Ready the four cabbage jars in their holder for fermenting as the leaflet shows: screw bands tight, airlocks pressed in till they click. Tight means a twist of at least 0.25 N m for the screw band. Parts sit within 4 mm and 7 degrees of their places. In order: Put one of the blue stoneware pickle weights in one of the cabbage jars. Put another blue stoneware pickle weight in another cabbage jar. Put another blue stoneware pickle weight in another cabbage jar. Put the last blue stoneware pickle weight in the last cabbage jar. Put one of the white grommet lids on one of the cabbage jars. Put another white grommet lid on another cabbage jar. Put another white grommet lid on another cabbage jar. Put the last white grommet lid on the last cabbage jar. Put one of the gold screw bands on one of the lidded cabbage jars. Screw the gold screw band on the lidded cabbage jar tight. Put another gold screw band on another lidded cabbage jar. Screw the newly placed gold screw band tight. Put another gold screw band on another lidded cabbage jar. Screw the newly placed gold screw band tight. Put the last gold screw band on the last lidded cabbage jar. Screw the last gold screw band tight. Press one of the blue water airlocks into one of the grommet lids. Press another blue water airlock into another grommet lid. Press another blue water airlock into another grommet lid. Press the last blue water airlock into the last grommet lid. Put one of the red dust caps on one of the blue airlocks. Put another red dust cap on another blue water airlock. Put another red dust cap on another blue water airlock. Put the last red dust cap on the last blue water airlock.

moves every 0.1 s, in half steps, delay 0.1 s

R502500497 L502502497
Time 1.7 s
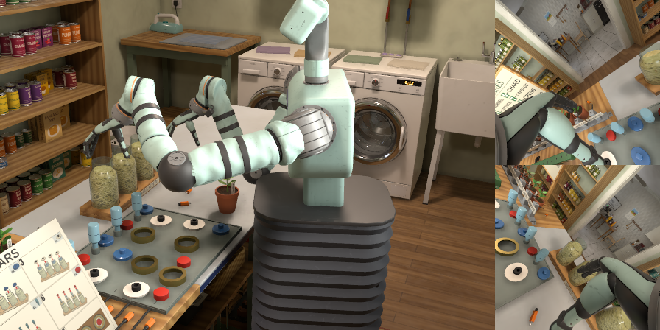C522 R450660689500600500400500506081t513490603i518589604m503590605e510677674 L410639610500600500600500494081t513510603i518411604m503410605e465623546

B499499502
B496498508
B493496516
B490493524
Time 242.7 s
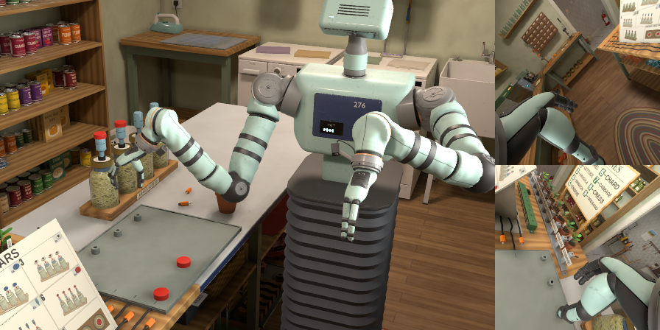C522 R423668611499600501402499482050t513508605i518571605m503570605e496674634 L556639519500600500534500594081t513510603i518411604m503410605e632624554

R553566397498466499500e532526530
R553568397498466499500e508524545
R553568397498466499500e479520559
R554572400498466499500e456510559
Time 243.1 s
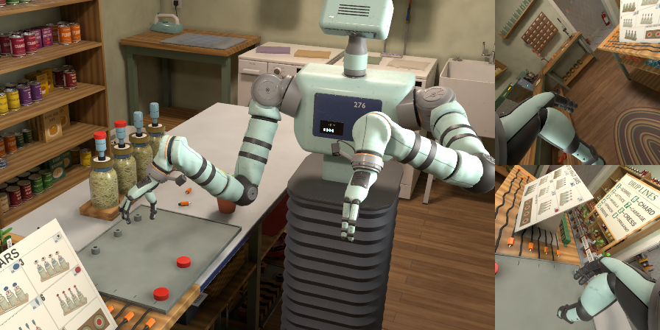C522 R436683586499600501411499455050t513508605i518571605m503570605e497679643 L556639519500600500534500594081t513510603i518411604m503410605e632624554

R552574401497468498500e462500539
R552576406497468498500e479496511
R549574409497470498500e489494494
R539568431497478498500
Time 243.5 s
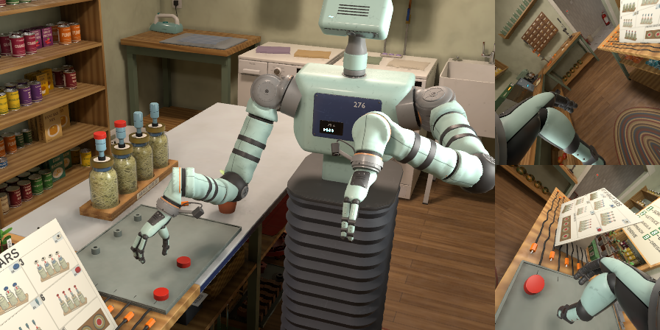C522 R447699565499600501423500436050t513508605i518571605m503570605e491678646 L556639519500600500534500594081t513510603i518411604m503410605e632624554

R526556457498486499500
R513534480498492499500
hold
hold
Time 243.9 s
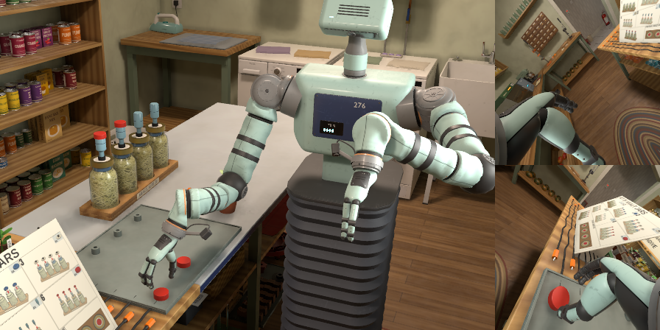C522 R449704562500600501426500433050t513508605i518571605m503570605e491678645 L556639519500600500534500594081t513510603i518411604m503410605e632624554

hold
R500524500
R502544501t500503500i500497500m500497500
R502544501t500508500i500492500m500492500
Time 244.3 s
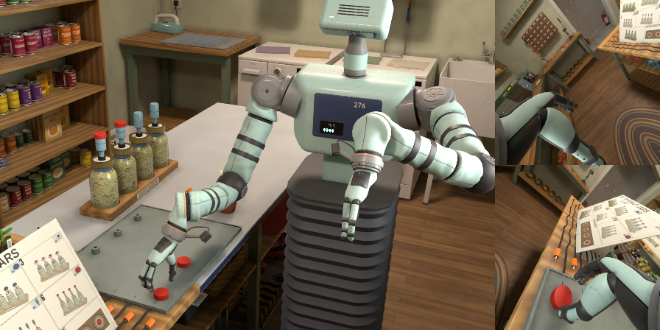C522 R449709562500600500426500433049t513508605i518570605m503570605e491678646 L556639519500600500534500594081t513510603i518411604m503410605e632624554

R503536500t500502500i500499500m500499500
R503524500t500506500i500497500m500498500
R502512501t500503500i500496500m500497500
R500506500t500504500m500495500
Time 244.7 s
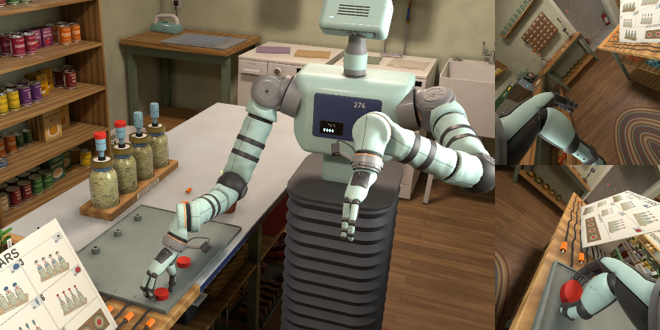C522 R449714562500600500426500433039t513514605i518566606m503566605e491679647 L556639519500600500534500594081t513510603i518411604m503410605e632624554

Rt500504500i500495500m500495500
Rt500501500i500498500m501500500
Rt500506499i500496499m500499499
R500498503499500502500t500510498i500494499m500498499
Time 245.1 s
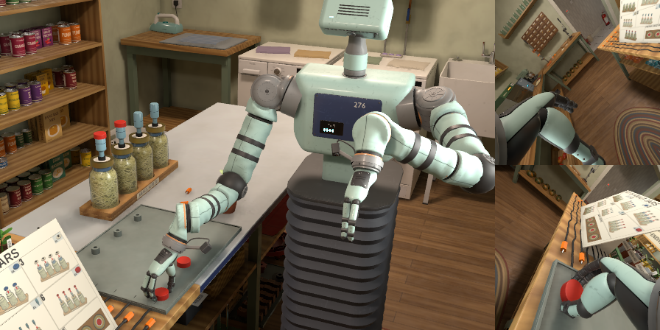C522 R449714562500600500426500433035t513515605i518563606m504563605e491678647 L556639519500600500534500594081t513510603i518411604m503410605e632624554

R498474516499504502500t501511498i500493499m500497499
R494448536500510500500t501508499i500495499
R487438568500520500500i499494499m500496500
R480436596500528500500t501509499i499493499e520518539
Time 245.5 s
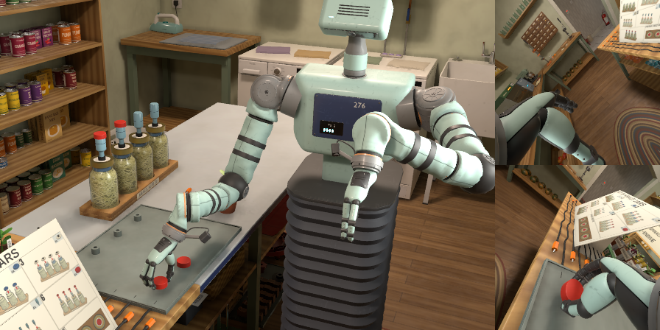C522 R447705570500600499421499439033t513517605i518562605m503563605e493681651 L556639519500600500534500594081t513510603i518411604m503410605e632624554

R475440613501532498500t500510498e507514549
R474444614503534500500t500511498i500493499e504510547
R474444617503536500500e512510533
R474446617503536500500m501496499e505508532
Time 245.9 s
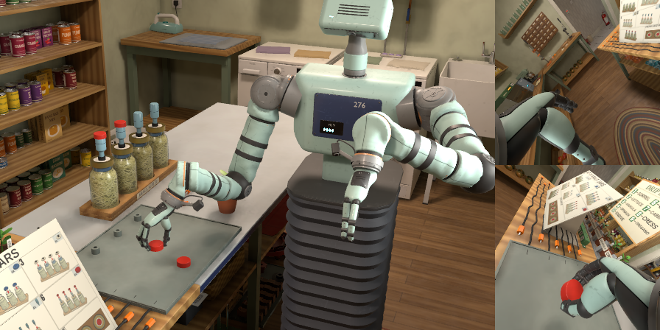C522 R441691595500600499408499460032t513517605i518562605m503562606e496683660 L556639519500600500534500594081t513510603i518411604m503410605e632624554

R474448617503536500500e505506527
R474448620503534500500e501502521
R475450618503534500500e496500518
R473452619503536500500e497500500
